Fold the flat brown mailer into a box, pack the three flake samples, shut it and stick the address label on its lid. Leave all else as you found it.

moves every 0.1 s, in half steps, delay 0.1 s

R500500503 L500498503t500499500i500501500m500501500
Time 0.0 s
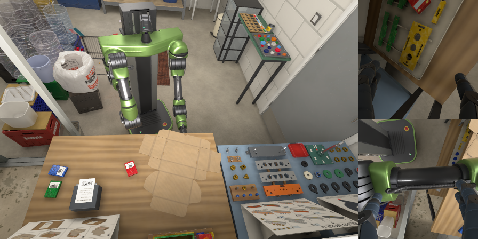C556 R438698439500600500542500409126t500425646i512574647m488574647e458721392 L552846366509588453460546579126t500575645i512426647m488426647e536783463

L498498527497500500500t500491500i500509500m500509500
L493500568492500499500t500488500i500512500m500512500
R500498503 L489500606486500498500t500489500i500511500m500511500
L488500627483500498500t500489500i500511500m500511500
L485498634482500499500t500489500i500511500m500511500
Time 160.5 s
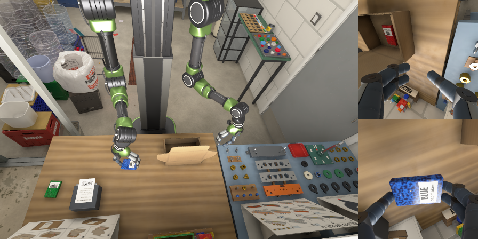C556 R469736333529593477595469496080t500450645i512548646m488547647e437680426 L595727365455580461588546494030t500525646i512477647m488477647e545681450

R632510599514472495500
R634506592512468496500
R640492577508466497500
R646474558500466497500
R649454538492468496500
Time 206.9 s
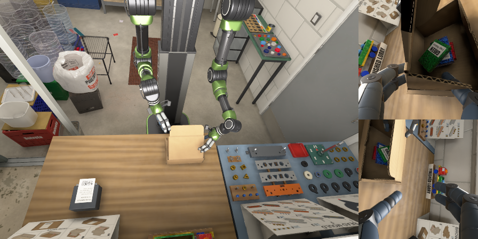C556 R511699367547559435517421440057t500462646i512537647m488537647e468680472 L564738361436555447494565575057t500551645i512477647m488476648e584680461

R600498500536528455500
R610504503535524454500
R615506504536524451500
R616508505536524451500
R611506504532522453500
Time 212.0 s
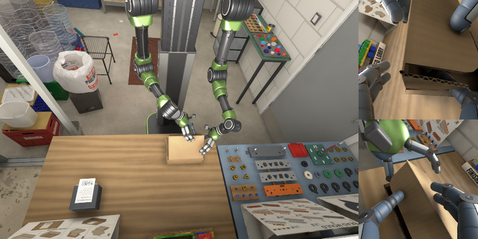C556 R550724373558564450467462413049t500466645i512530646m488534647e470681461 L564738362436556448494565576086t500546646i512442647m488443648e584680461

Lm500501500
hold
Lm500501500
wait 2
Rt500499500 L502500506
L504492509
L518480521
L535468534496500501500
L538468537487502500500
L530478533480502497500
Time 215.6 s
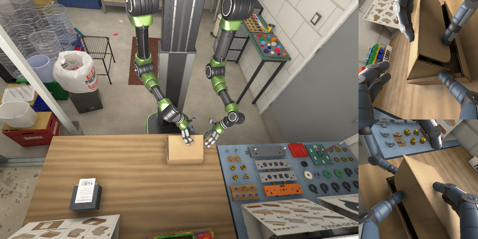C556 R551733375557570456468470410053t500470644i512531646m488548646e471681458 L571734371435550443496573568088t500548646i512442647m488443648e581681472

R494530515558502504500i500489498 L549484516491520482500
R497528510540502500500t500503499i500497499m500480498 L557482512486526475500
R499526508t500500501i500503501m500485499 L552482513484530469500m500500499
R499532508t500501500i500503501m500487498 L541482514483530468500
R497532510t500493502i500510502m500502501 L532480516483530468500m500499499
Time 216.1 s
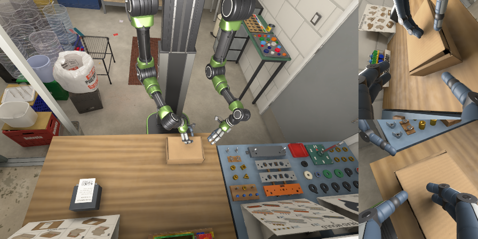C556 R550740377555580475468492406037t500472644i512524645m488529646e475681451 L581731374435557449520577560091t500551646i512442647m488443647e582681472

R499528508t500490501i500512501m500509500 L526480518483530470500
R498522507i500511501m500510501 L519484516485526474500
Rm500510501 L510490510
R498498501500500500500m500510501 L495502496504496505500
R499498498m500511502 L491506494506490511500
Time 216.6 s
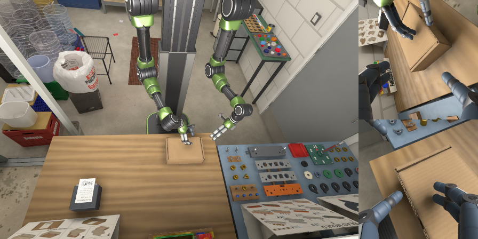C556 R550742378555579475468492406054t500463645i512536647m488533645e475681451 L584728376437562454539577550091t500551646i512442647m488442647e581681473

Rm500511502
hold
hold
R497508502503500500500m500505501 L504494509496508491500
R495516504504502499500m500503501 L511490512491516484500
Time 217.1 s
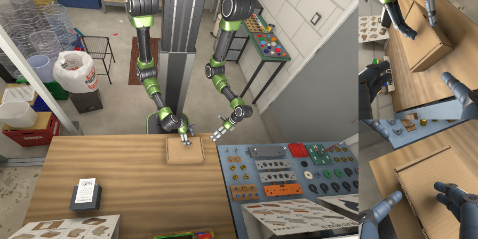C556 R550742378555580475468492406058t500463645i512536647m488540647e475681451 L584728376436561453536578552091t500551646i512442647m488442647e581681473

Rm500502501 L514484515488524477500
Rm500501501 L516482515484528472500
R496504501m500500501 L516480515483530470500
R496492501 L516480515482530469500
R496480498m500499501 L515480516483530470500
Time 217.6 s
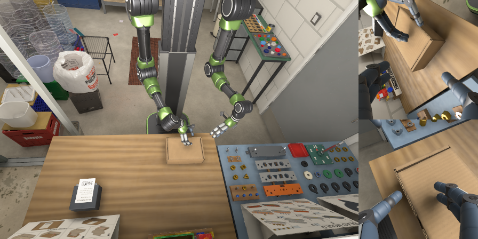C556 R550742377555580475467493406058t500463645i512536647m488540647e475681451 L587725379439568458558574535091t500551646i512442647m488442647e580681476

R498466494500500500500m500498500 L514480519483530470500
R500448487486500498500m500497499 L514478519482530469500
R501440484473500498500m500497499 L516478521482530469500
R502452486475500496500 L517480520482530469500
R501472492483500498500 L516480518483530470500
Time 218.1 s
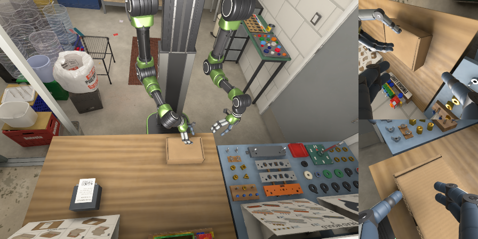C556 R550733375556576467467484407057t500463645i512536647m488537647e474681453 L591721382446575461578562511091t500551646i512442647m488442647e578681482

L516480518483530470500
L515482516483528470500
L510486513489520478500
L506492508493512488500
hold
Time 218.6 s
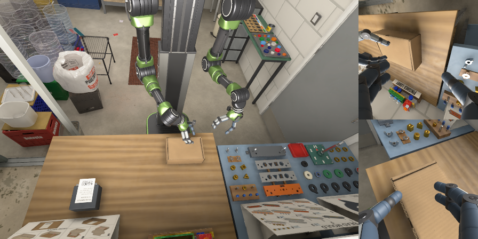C556 R550731374556575465467482407057t500463645i512536647m488537647e473681454 L594718385453580463588547491091t500551646i512442647m488442647e576680488

hold
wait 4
R497500502 L497498502
hold
hold
hold
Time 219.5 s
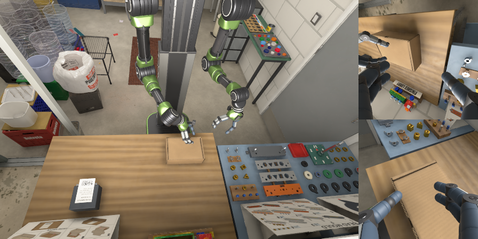C556 R550732374556575465467482407057t500463645i512536647m488537647e473681454 L594718385454580463588546491091t500551646i512442647m488442647e576680488

R471500462488504501500t500504500i500496500m500496500
R443500420478508501500t500512500i500488500m500488500
R418500391470512503500t500512500i500488500m500488500
R405500384466512505500t500508500i500493500m500492500
R398500387466512508500t500509498i500493499m500493499
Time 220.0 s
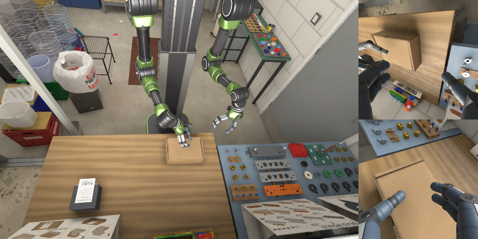C556 R541732361554571454463471412037t500473646i512526647m488527647e474681451 L594718385454580463588547491091t500551646i512442647m488442647e576680488

R391500392467510510500t500503500i500497500m500497500
R384498399468510511500t500509497i500493498m500493498
R376498405468510514500t500517494i500486496m500486496
R371498414469508516500t500502500i500498500m500498500
R367500422470508517500t500494503i500504502m500503502
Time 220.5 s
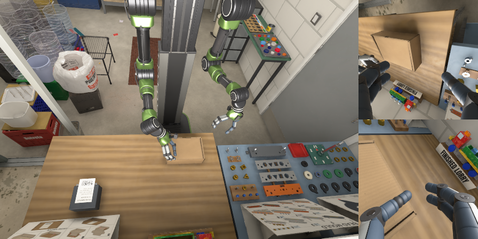C556 R518732339546561436461449423012t500487642i512516644m488516644e473681446 L594718385454580463588547491091t500551646i512442647m488442647e576680488

R363498428472508519500t500489504
R359498436473508520500i500505501m500504501
R356498445474506522500
R352498453475506524500
R350500463479506526500
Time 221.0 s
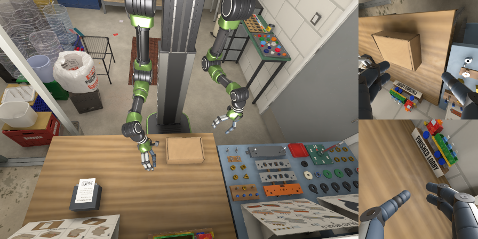C556 R492731325536553424465432436027t500477645i512522647m488522647e471680442 L594718385454580463588546491091t500551646i512442647m488442647e576680488

R347500470480506527500
R346500478483504528500
R345500486484504529500
R345502496487502530500
R345502506487502530500
